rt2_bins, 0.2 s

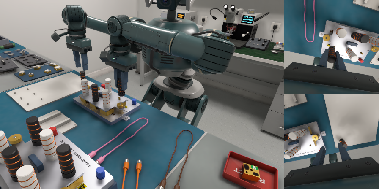R 386 -202 121, 0 0 -100, 0 -100 0, 42. L 382 37 109, 0 0 -100, 1 -100 0, 22. Base. Camera 823 506 430, -67 -56 -49, -65 76 3

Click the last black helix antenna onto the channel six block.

0 114 105 117 128 128 128 159 128 121 123 128 128 128 255 128 128 128
